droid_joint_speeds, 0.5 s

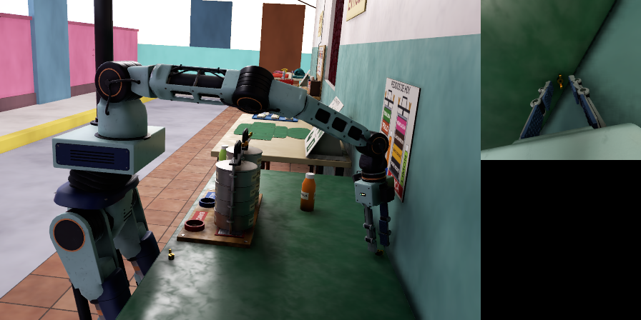R joints 14 86 49 46 -60 55 -107, 751 44 41, 19 2 -98, 73 67 15, 40. Torso joints 423. Base. Camera 496 -1150 548, -12 96 -25, 99 13 5

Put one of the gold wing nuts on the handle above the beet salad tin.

[-0.01, 0.04, -0.01, -0.03, 0.00, -0.03, -0.04, 0.71, 0.000, 0.000, 0.000, 0.000]
